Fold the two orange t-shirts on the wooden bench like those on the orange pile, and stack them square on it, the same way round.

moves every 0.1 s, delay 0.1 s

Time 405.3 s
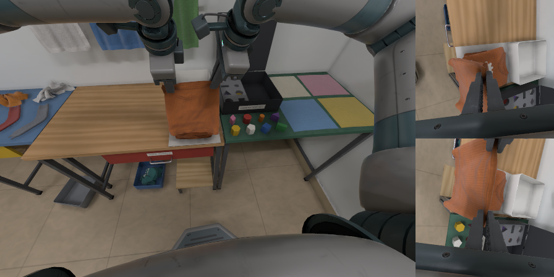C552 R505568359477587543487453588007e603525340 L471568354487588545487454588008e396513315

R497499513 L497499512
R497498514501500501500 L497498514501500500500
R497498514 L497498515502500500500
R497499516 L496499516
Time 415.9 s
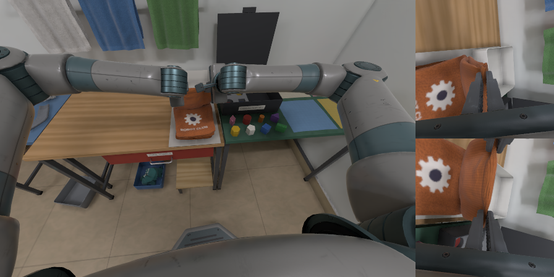C552 R499599396471560575492421561007e604559342 L466598392482561577491421561008e396543322

R501509486504500500500 L501509486504500501500
R502509486504500501500 L501510485504500500500
R501510486504500501500 L502510485504500500500
R501511485505500501500 L501511485505500501500
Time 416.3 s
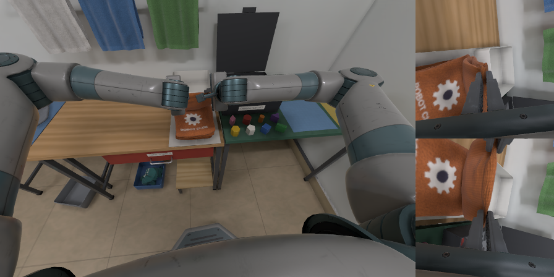C552 R500602392471557577492418557007e604564342 L466602387481557580492418557008e396546323

R501512486505500500500 L502512486505499501500e504511503
R502513485505500500500 L501513486505499501500e505512503
R502514486505500501500 L502514487505500501500e505513503
R501515486506500501500e500517497 L501516486505500501500e505516501
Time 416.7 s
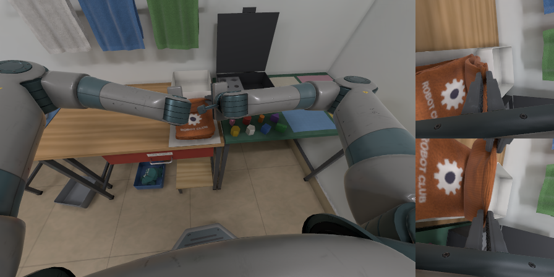C552 R500607387470552580493415552007e605569341 L467606382480553583492415552008e398550324

R501515487506501501500 L501516487506500501500
R501516487505500500500 L501515487505500501500
R501516487505500500500 L501516487505500501500
R502516488505500500500 L501515488505500501500
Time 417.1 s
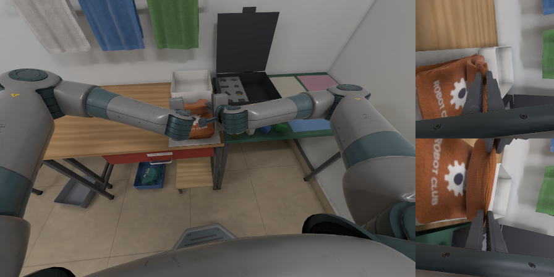C552 R501613383470546584493412546007e605575339 L467613378480547586493412547008e400556325

R501515488505500501500 L501515488505500500500
R501515488504500501500 L502515488504500500500
R501514489504500501500 L501514489504500500500
R501514489504500501500 L501514489504500501500
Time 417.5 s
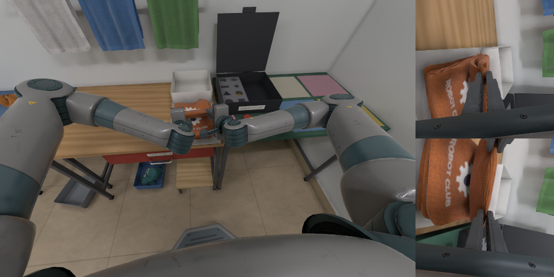C552 R502618379470542586494409542007e605582337 L468618374480543588494410543008e402562325

R501514490504500500500 L501513490504499501500
R501513490503500500500 L501514490503500501500
R501512491503500500500 L501512491503500500500e506512500
R501512491503500501500 L500512491503500500500e507511500
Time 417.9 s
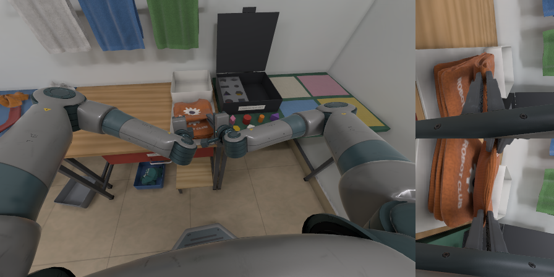C552 R502623376469538587495408538007e604588335 L468623371480539590495408538008e404568325

R500512492 L501511491503500500500
R500511492502500500500 L501511492
R500509493502500500500 L500510493502500500500
R501509493502500500500e498507497 L500509494502500500500
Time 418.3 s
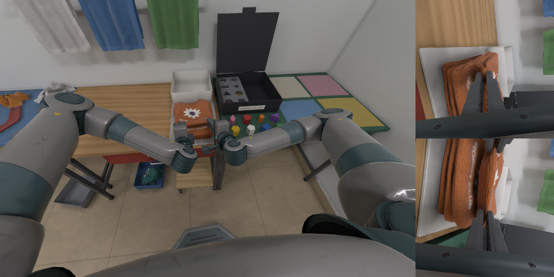C552 R502627374469536588495407536007e604592334 L469627369480536591495407536008e406571325

R500507494502500500500e499505498 L500508494
R500507495502500500500e499505498 L500506495502500501500
L500504496
hold
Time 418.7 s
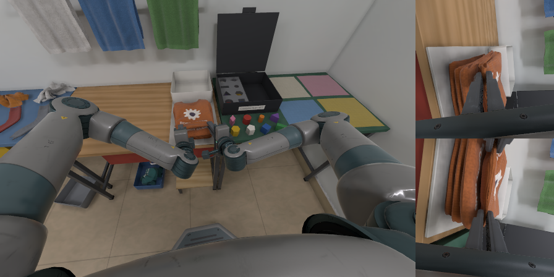C552 R503630372469533589495406534007e604594333 L469630367479534592495406534008e408574325

hold
hold
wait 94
R500499497 L500499498500500499500
R500499496 L500499496
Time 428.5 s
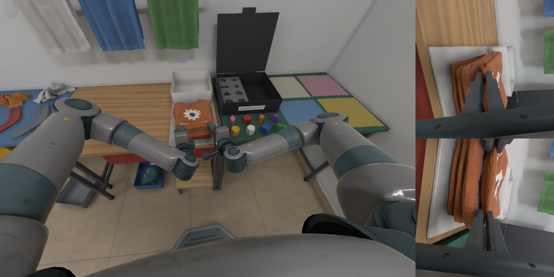C552 R503631372469533589495406533007e604594333 L469631367479534592495406534008e408575325

R500499495 L500500495
R500499494 L500500494
R500499494 L500500494
R500500494 L500499494
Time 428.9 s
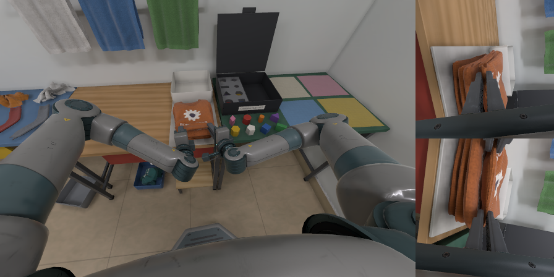C552 R503631370469533589495406533007e604595332 L469631366480534592495406534008e408575325

R500499495 L500499495
R500499496 L500499496
R500499497
hold
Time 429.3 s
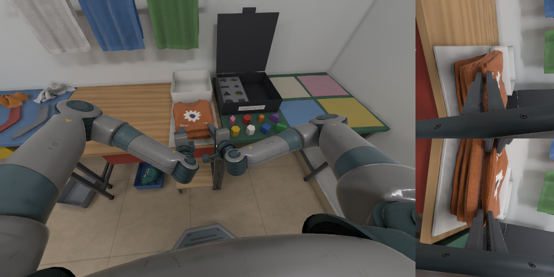C552 R503631369469533589495406533007e604596332 L469631364480534592495406534008e408576325

hold
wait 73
R500499499500500500515 L499499499500500500514
hold
hold
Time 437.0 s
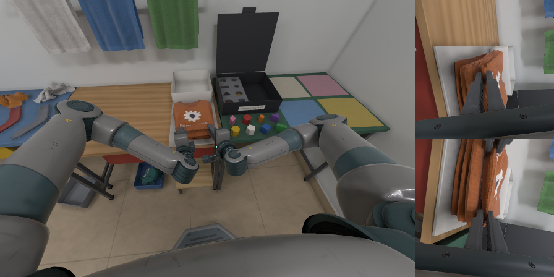C552 R503631369469533589495406534022e604596332 L469631364480535592495406534021e408576325

hold
R499499499 L500499499
hold
R499499498 L500499498
R500499496 L500499495
R500499492500500499500 L502499492501500500500e507497503
R501499489 L506500487501501500500e527473514
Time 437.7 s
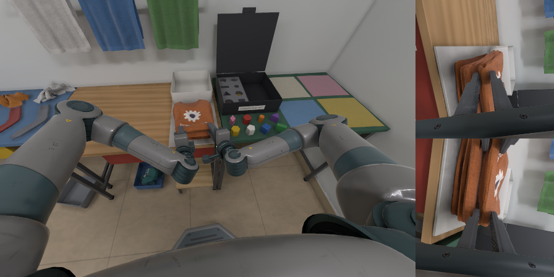C552 R503631368469533589495406534022e604596332 L469631363480534592495406534022e408576325

R501498486 L503499486e549447521
R503498485501501500500 L501498484501500501500e560438522
R503498483 L498497485501499501500e559444516
R502499483502500500500 L500498484501498501500e557459510
